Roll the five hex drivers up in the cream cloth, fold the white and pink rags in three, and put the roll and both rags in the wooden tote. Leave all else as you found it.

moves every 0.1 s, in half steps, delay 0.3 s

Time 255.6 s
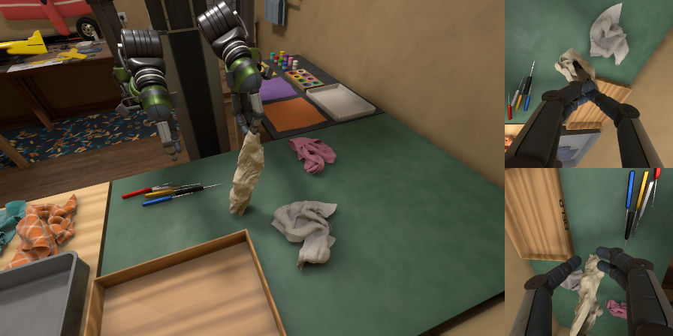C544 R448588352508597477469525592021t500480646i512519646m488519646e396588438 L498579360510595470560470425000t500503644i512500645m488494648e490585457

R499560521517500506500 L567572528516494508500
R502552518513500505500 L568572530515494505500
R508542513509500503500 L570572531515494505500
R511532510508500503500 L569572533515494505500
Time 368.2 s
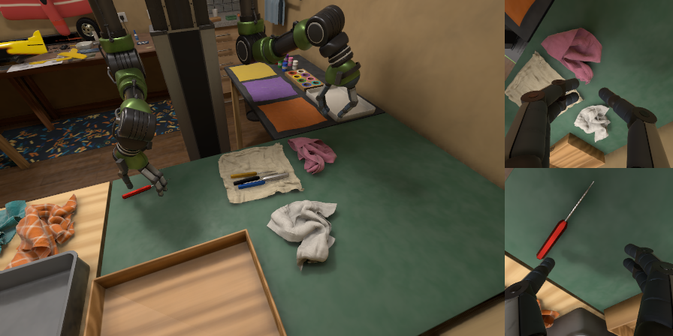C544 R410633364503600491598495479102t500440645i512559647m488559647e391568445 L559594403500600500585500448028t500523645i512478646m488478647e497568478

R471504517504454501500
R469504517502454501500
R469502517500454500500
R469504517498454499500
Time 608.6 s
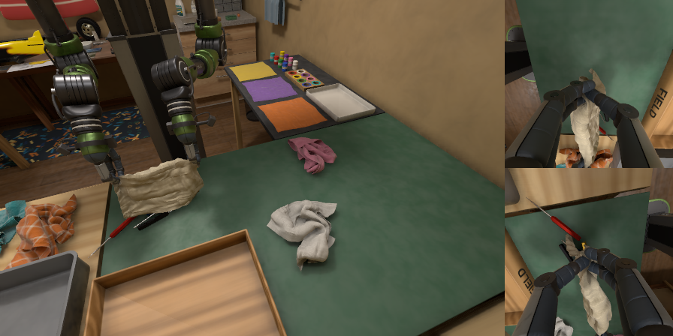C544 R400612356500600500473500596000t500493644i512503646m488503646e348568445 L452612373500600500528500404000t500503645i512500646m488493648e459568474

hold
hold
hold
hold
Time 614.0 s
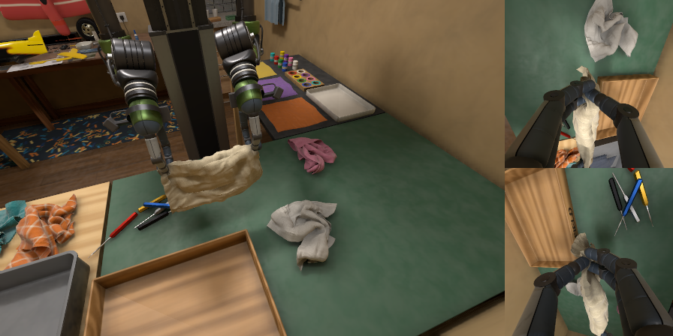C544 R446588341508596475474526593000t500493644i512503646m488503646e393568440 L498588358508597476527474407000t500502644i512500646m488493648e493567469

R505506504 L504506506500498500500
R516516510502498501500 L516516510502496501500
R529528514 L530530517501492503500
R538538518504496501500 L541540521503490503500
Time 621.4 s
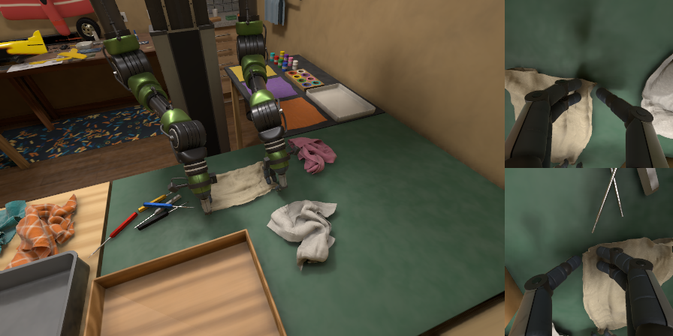C544 R459643352498600505468494595021t500480646i512519647m488518646e402566432 L513643373498600505545505411021t500519645i512481647m488482646e496567470

R499504502
hold
hold
Rt500504500i500495500m500496500 Lt500496500i500504500m500504500
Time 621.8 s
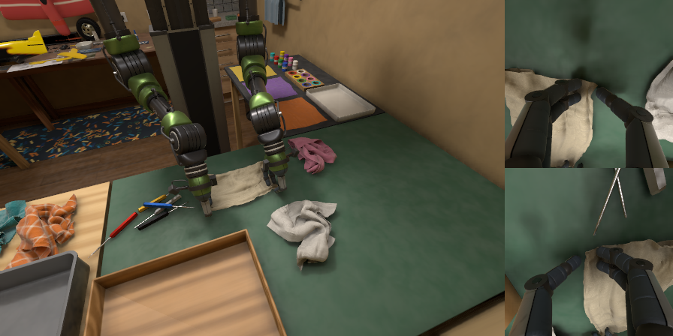C544 R459644352498600505468495595021t500480646i512519647m488518646e402566431 L513645373498600505545505411021t500519645i512481647m488482646e496567470

Rt500505500i500494500 Lt500495500i500505500
Rt500505500i500494500m500495500 Li500505500m500505500
Rt500505500i500494500m500495500 Lt500495500i500505500m500505500
Rt500505500i500494500m500495500 Lt500495500i500505500m500505500
Rt500505500i500494500m500495500 Lt500495500i500505500m500505500
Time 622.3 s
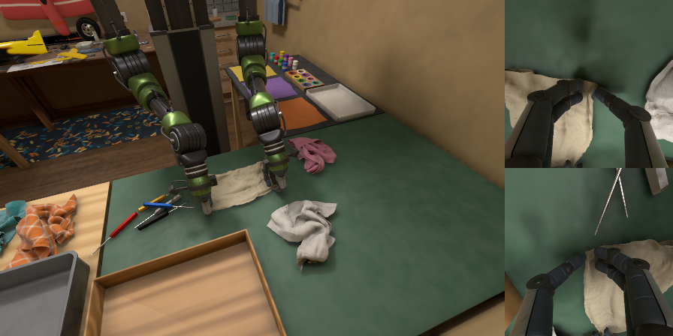C544 R459644351499600505468495595015t500483646i512515647m488515646e402566431 L513645373498600504545505411014t500516645i512485647m488485646e496567470

Rt500505500i500494500m500495500 Lt500495500i500505500m500505500
R499502504t500506500i500494500m500495500 Lt500495500i500505500m500505500
Rt500506500i500494500m500495500 Lt500495500i500505500m500505500
Rt500506500i500494499m500495500 Lt500495500i500506500m500505500
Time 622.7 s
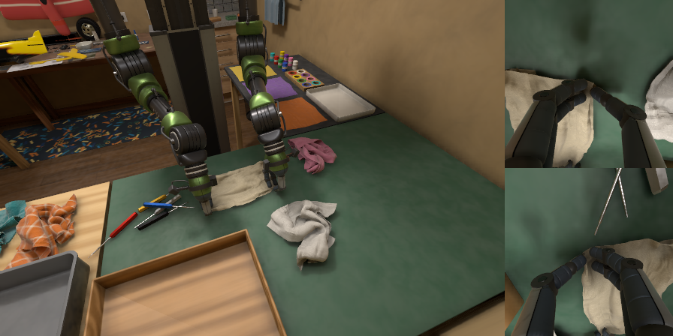C544 R459645352499600505468495595004t500488646i512509647m488510647e402566431 L513645373498600504545505411004t500511646i512490647m488490647e496567470

Rt500506500m500495500 Lt500495500i500506500m500505500
Rt500502499i500497499m500499499 Lt500494500m500505500
Rt500506497i500494498m500495498 Lt500495498i500505498m500504499
Rt500509495i500491496m500492496 Lt500491496i500509496m500507497
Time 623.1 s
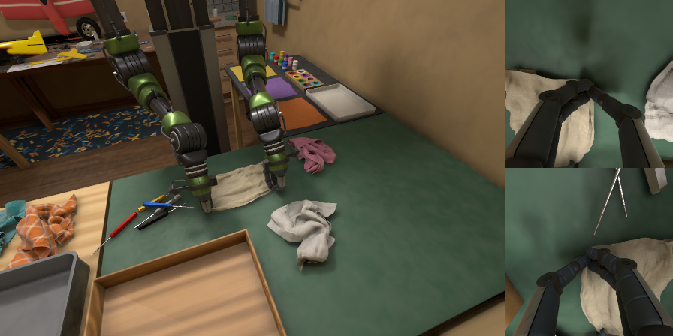C544 R459644352498600505468495595000t500493646i512503647m488505647e402566431 L513645373498600504545505411000t500507646i512494648m488495647e496567470

Rt500510496 Lt500488494i500511495m500510495
hold
Rm500492497 Lm500509496
Rt500509496
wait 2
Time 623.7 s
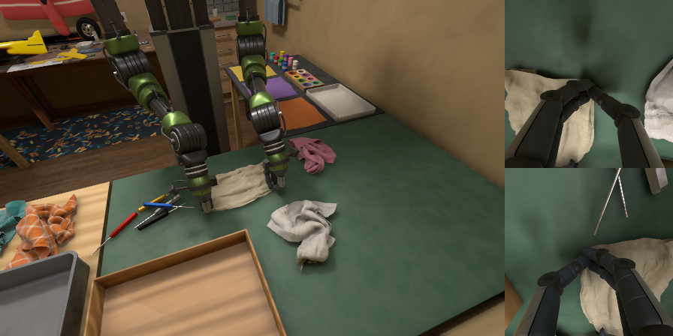C544 R459645352499600505468495595000t500495646i512502647m488505647e402566431 L513645373498600504545505411000t500507647i512495648m488496648e496567470

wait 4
Rt500515492i500488494m500487494 Lt500482491i500516493m500514493
Rt500523486i500481490m500480490 Lt500474485i500522488m500521489
Rt500526483i500478488m500477488 Lt500471481i500525486m500524486
Ri500479488 Lt500471481
Rm500479488 Lm500523487
hold
hold
hold
R499498502 L499498502
R499492504 L497492501
R499486504498500499500 L497486501498500499500
R498478506 L497478501
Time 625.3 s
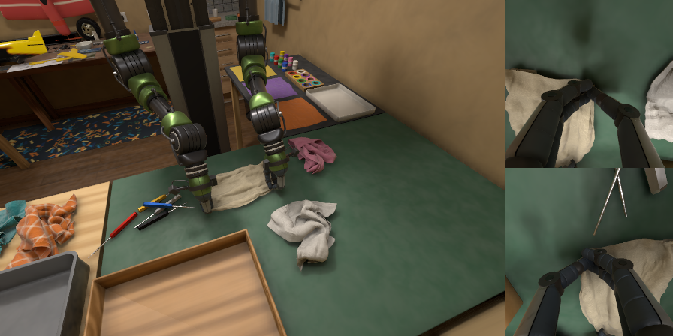C544 R459645352498600505468495595000t500498644i512499646m488504647e402566431 L513645373498600505545505411000t500505646i512496647m488496647e496567470

R498470506496500499500m500479488 L499470504496500499500
R497466508494500498500 L498464506494500498500t500472482
R497460509492500497500 L497458508492500497500
R494454511491500497500 L497454508491500497500
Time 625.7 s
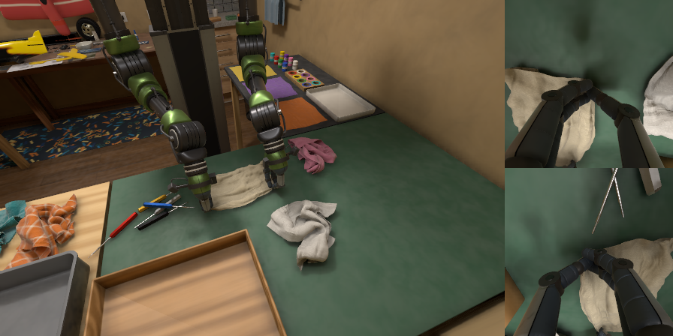C544 R459643352499600504468495595000t500499643i512499646m488503647e401566432 L513643373498600504545504411000t500505646i512497647m488496647e495567471

R493450513491500497500 L497450509491500497500
R493450513491500497500 L497450509491500497500
R496456511492500497500t500521487 L497456508492500497500
R497466509494500498500 L498466506494500498500
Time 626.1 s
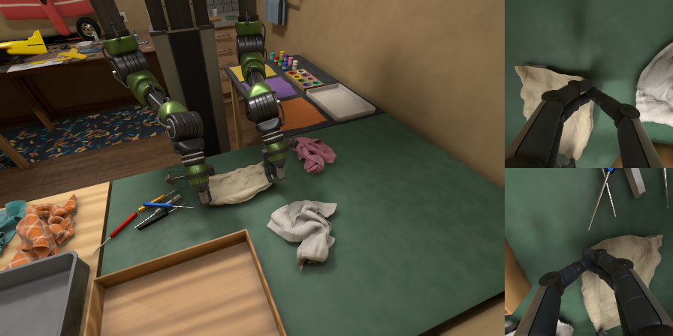C544 R459636353500600500468500595000t500499643i512498646m488503646e399567435 L512636374500600500545500411000t500505646i512497647m488496647e495568474

R500478506
Rt500494503i500506501m500503501 L499490504
R499496502 L499496502
hold
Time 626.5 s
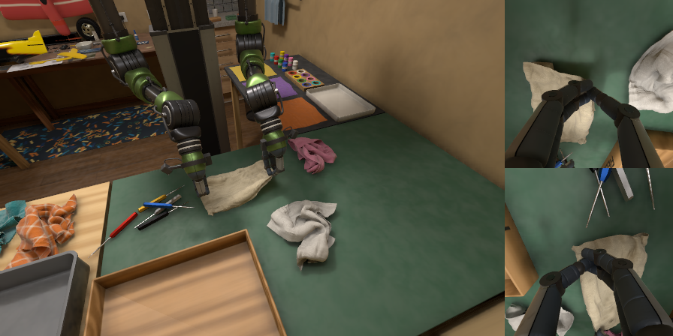C544 R458629355502600496468505595000t500500643i512498645m488501646e396568439 L512629375501600495545495411000t500505646i512497647m488496647e494568479

Rt500501500i500500499m500498499
Rt500501499m500497498
Rt500498500i500501500m500498499
Rt500496501i500502501m500500499
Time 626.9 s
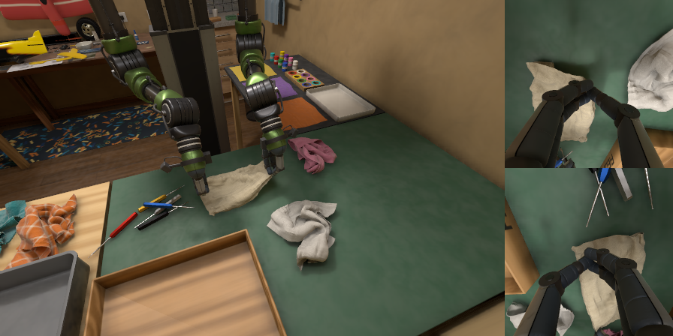C544 R458628355502600496468505595000t500498644i512502646m488504647e395568440 L512628375501600495545495411000t500505646i512498647m488496647e494568479

Rt500497501m500499500
Ri500502500m500499499
Ri500502500
hold
Rt500497500
R500502500t500496501i500503501m500501500 L499500502
R505506498502500501500t500489502i500510502m500507501 L498504499
R508514494504500501500t500481502i500518502m500515501 L498510499
R514522490508500503500t500480502i500520502m500516501 L499514497502500501500
R518528485509500503500i500513500 L499518496504500501500
R519530481511500504500t500495500i500506500m500506500 L499520496504500501500
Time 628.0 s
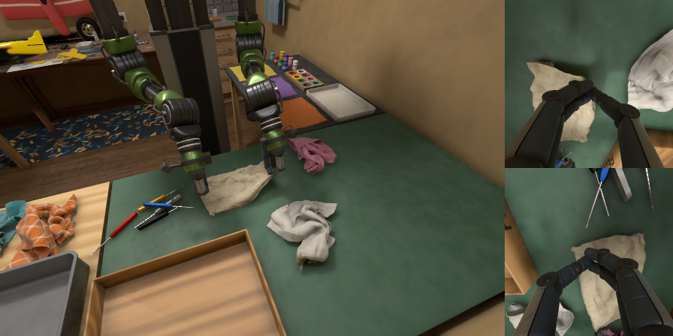C544 R458629355502600496468504595000t500496643i512504646m488505646e396568440 L512629375501600495545495411000t500505646i512498647m488496647e494568479

R519532483511500504500 L499522496504500501500
R519532483511500504500t500501500i500499500 L499520496504500501500
R518530485509500503500 L499518496504500501500
R515524486508500503500m500499500 L499516497
